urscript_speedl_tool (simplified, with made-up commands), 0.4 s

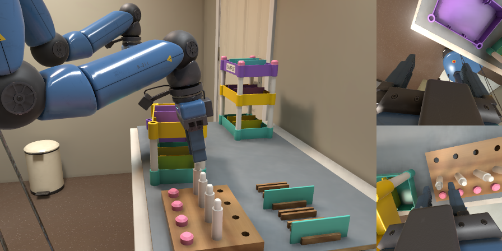R 19 259 651, 17 99 4, 19 1 -98, 36. L -198 177 1138, 0 100 0, 46 0 -89, 94. Base. Camera 394, 0 29 96, 100 0 0

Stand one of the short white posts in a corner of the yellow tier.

right: speedl(in_tool([-0.008, -0.002, 0.065, -0.02, -0.01, 0.00]), a=5)
right: rq_move(158)
left: speedl(in_tool([0.000, 0.000, 0.000, 0.00, 0.00, 0.00]), a=5)
left: rq_move(0)
set_base([0.000, 0.000, 0.000])
